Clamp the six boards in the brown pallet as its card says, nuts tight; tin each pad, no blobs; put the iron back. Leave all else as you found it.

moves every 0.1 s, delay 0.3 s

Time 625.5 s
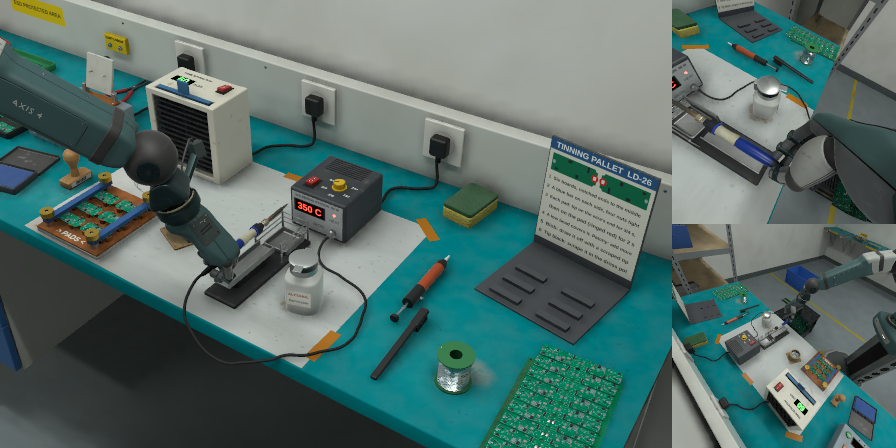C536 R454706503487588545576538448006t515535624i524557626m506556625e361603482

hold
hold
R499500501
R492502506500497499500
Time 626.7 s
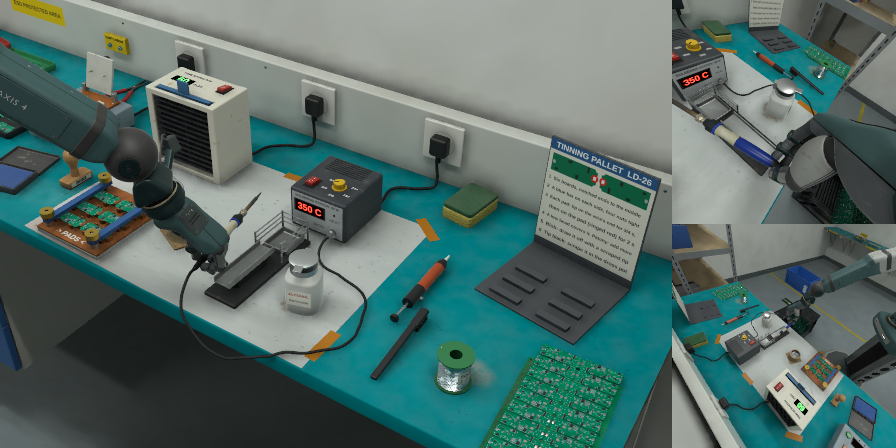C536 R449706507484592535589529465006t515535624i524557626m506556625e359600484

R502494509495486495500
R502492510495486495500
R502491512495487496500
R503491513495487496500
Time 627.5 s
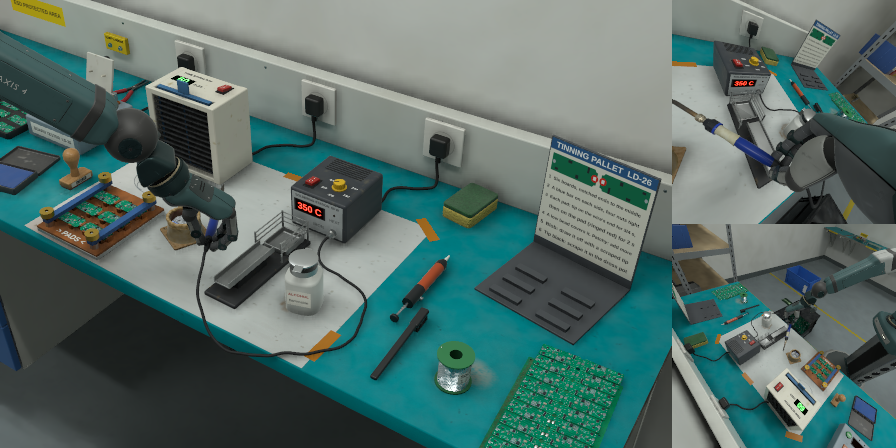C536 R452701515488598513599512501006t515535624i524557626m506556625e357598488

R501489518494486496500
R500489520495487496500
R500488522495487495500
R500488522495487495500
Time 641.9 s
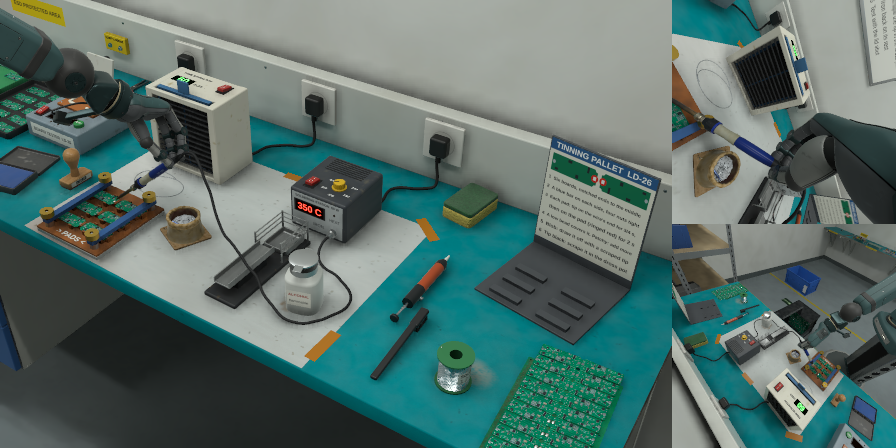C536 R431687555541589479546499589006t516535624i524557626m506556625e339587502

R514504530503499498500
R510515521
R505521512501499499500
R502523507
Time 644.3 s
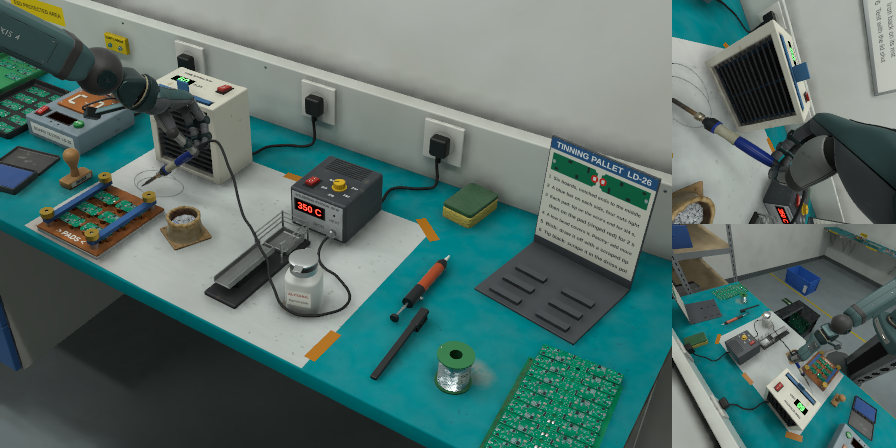C536 R439694572544589485543494590006t516535624i524557626m506556625e346598511

hold
hold
hold
hold
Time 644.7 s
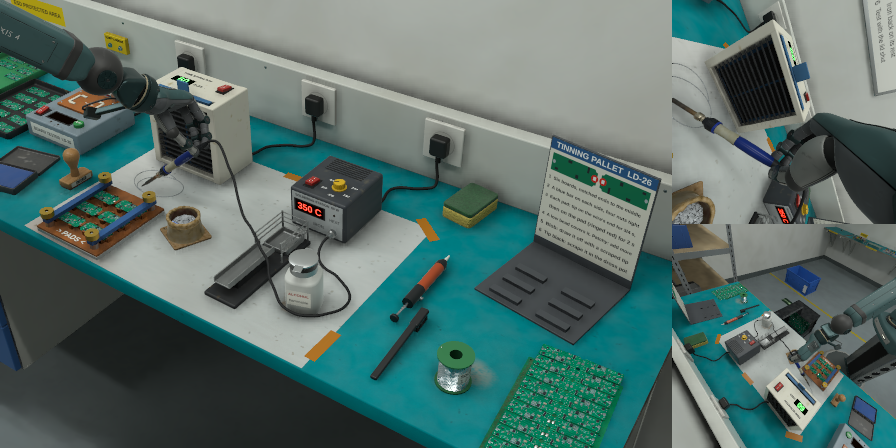C536 R439694572544589485543494590006t516535624i524557626m506556625e346598511

hold
hold
hold
R498502501
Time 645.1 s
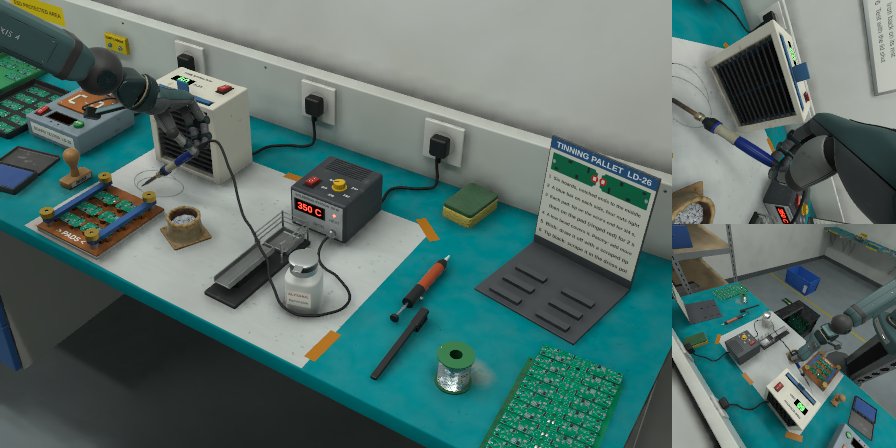C536 R439694572544589485543494590006t516535624i524557626m506556625e346598511

R497504501
R497503501500500500500
hold
R500500500
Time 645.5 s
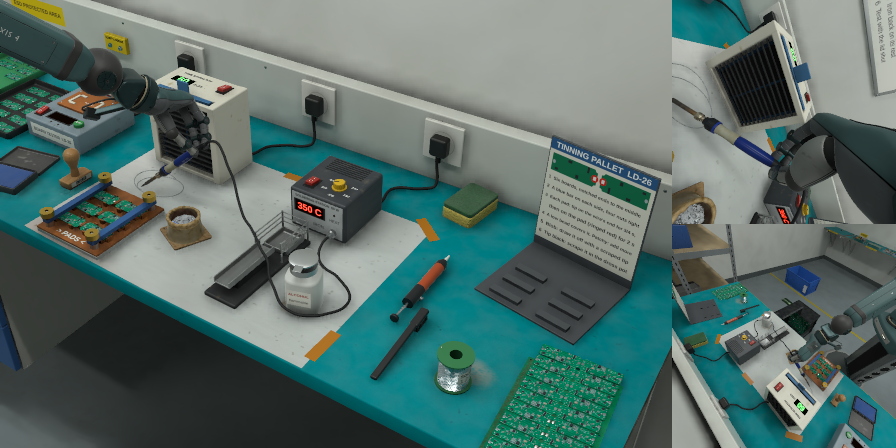C536 R439695572544589485543494590006t516535624i524557626m506556625e346598511

hold
hold
hold
hold
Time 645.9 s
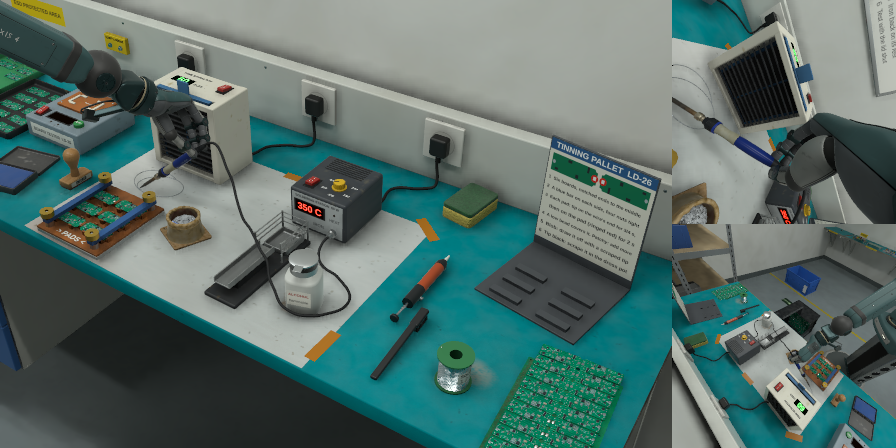C536 R438695572544589485543494590006t516535624i524557626m506556625e346598511

hold
R499501501
R500502501
hold
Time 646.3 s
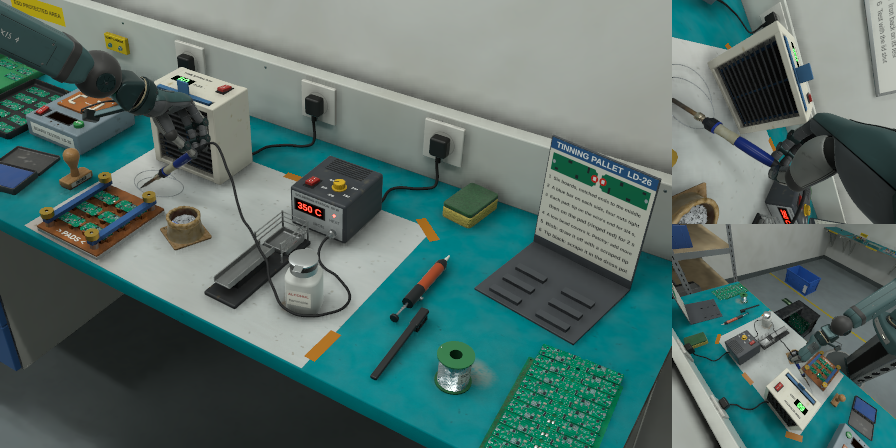C536 R438695572544589485543494590006t516535624i524557626m506556625e346598511

R501502500
hold
hold
hold
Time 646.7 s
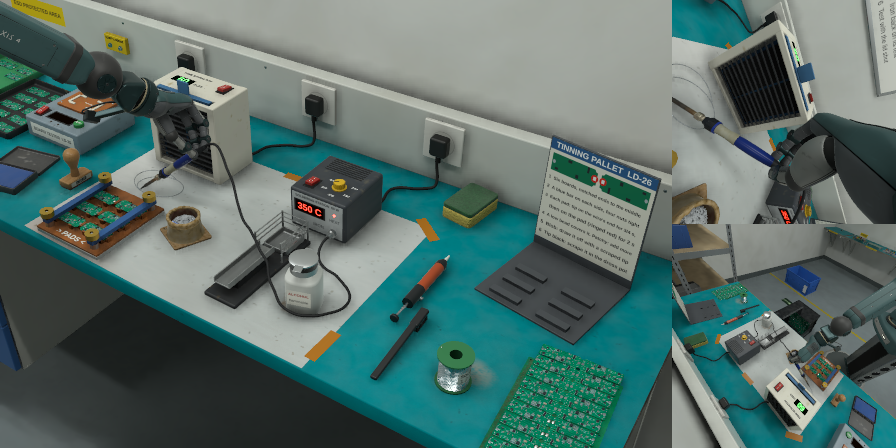C536 R439696572544589485543494590006t516535624i524557626m506556625e347599511

hold
R499490499
R498480497
R496471492
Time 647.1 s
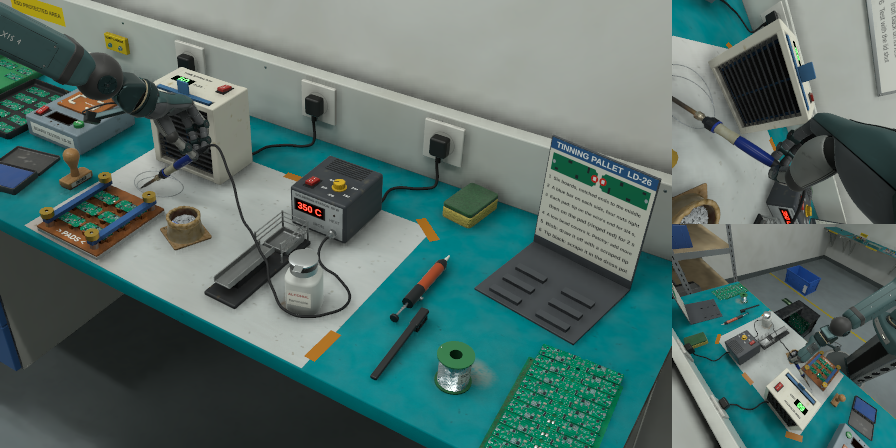C536 R439696572544589485543494590006t516535624i524557626m506556625e347599511

R496466485499501500500
R494475472498502501500
R492489462497503502500
R492502464497503502500
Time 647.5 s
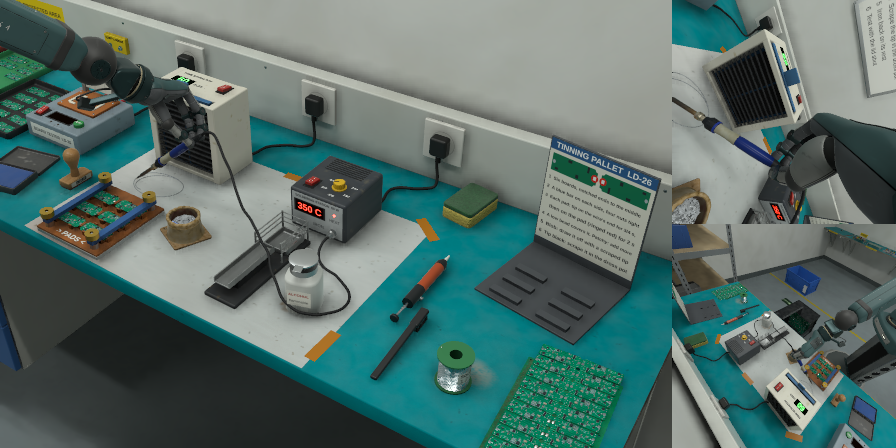C536 R437685569544588484544494590006t516535624i524557626m506556625e342592507

R494509473497502501500
R496514482
R498515489
R500510495500501500500
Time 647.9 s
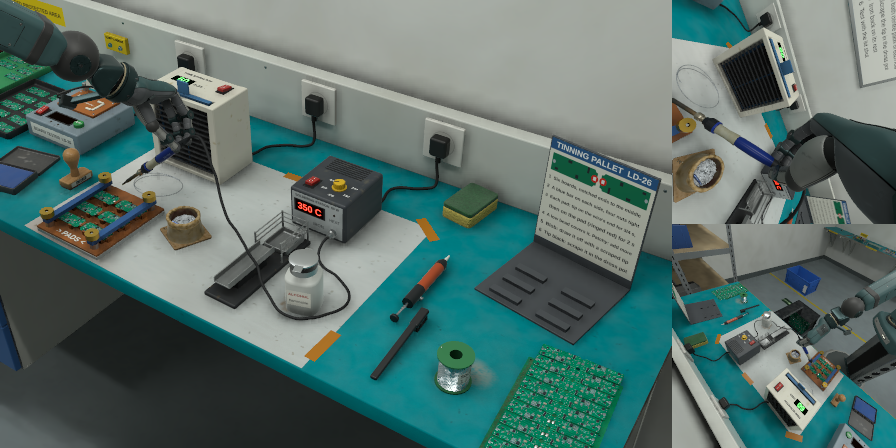C536 R434684554542588479547499588006t516535624i524557626m506556625e339586501

hold
Rt501515495
hold
hold
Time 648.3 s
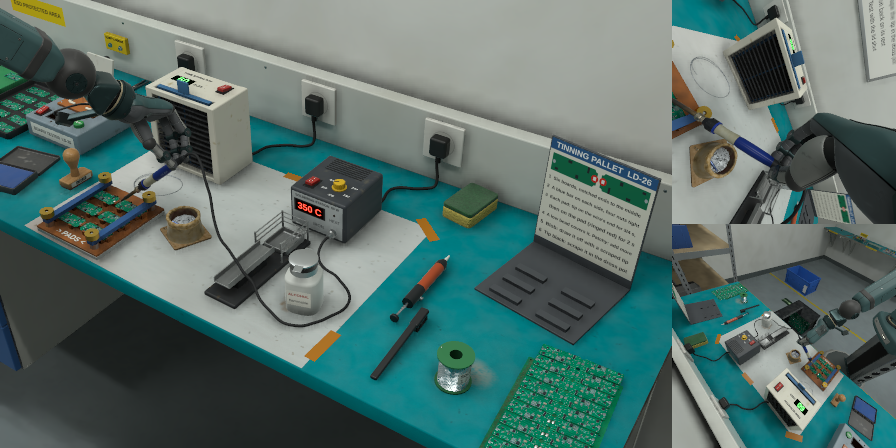C536 R433688551542588478548499588006t516535624i524557626m506556625e340587501

R498502503
R497504505500499500500
R499505504
R501505501
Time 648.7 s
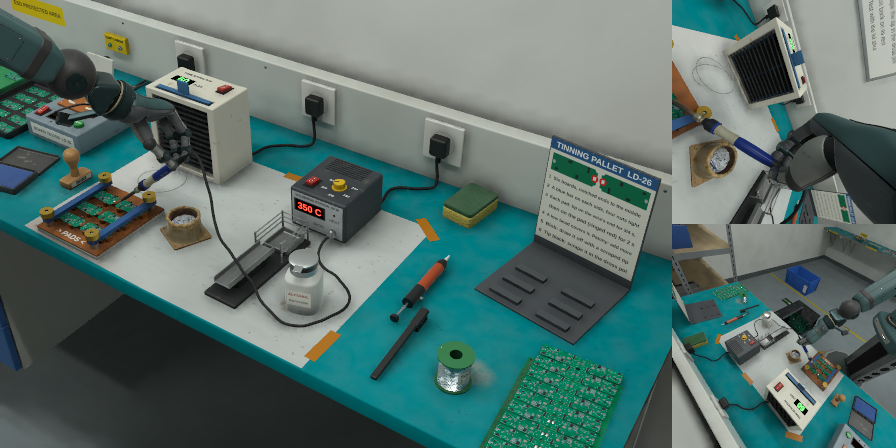C536 R433689552541588479548499588006t515535624i524556626m506556625e340587501

hold
hold
hold
hold
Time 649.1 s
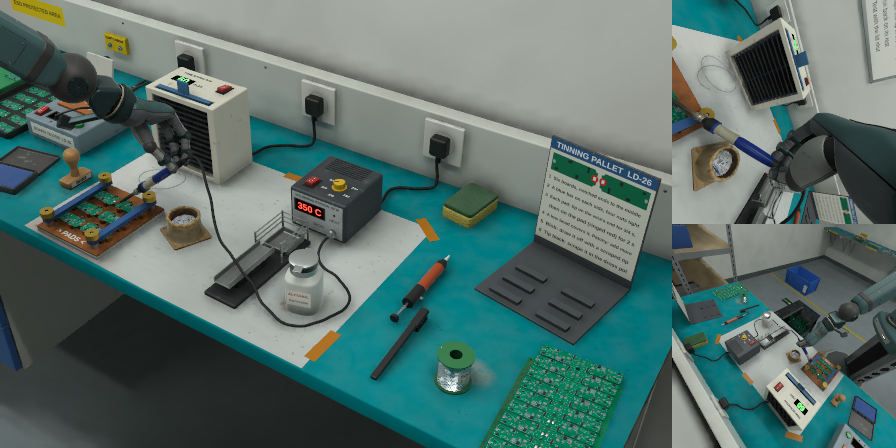C536 R433691553542588479547499588006t515535624i524556626m506556625e341588502

hold
hold
hold
hold
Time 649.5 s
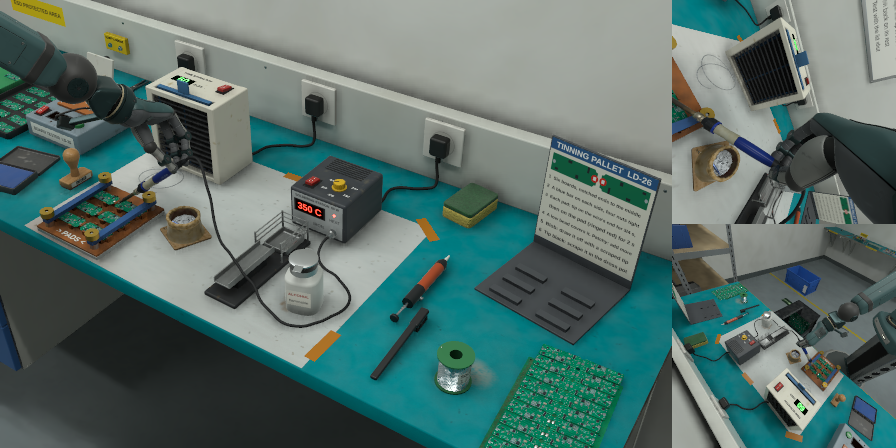C536 R433691553542588479547499588006t515535624i524556626m506556625e341588502

hold
hold
hold
R500491503
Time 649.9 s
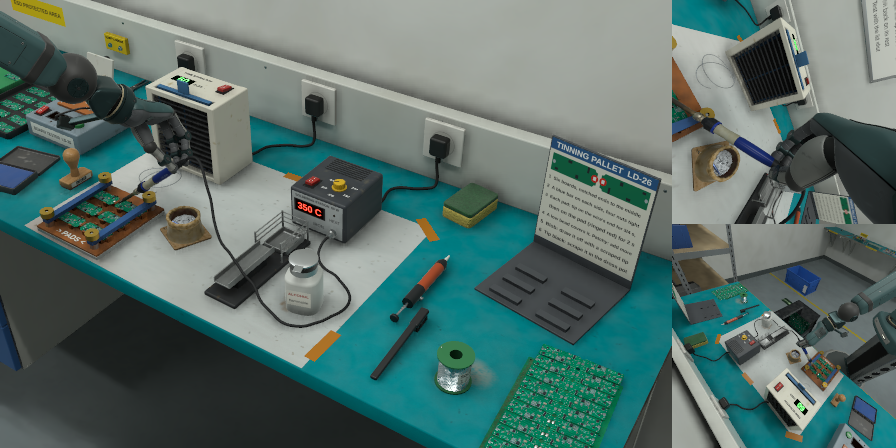C536 R433690553542588479547499588006t515535624i524556626m506556625e341588502

R500482507500499500500
R504478518501499500500
R509481529503498499500
R512494534504498499500
